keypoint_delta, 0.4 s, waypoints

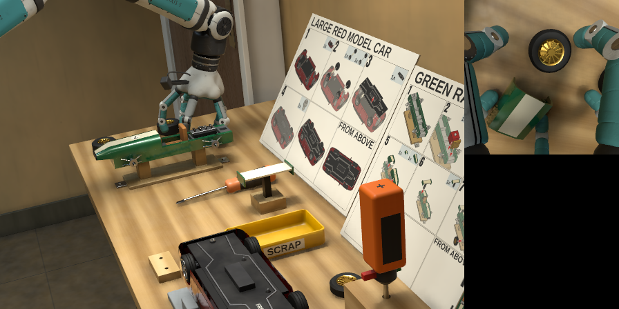R -155 596 1617, -29 96 -2, 22 9 97, 110, tips 0 -64 146, 59 -19 147, 37 50 146, -36 51 146, -60 -20 147. Base. Camera 628, -4 38 92, 99 11 0

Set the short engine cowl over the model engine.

R502502501502500509498498489t500505500i495501500m497496500r503495500l505501500 B500500500
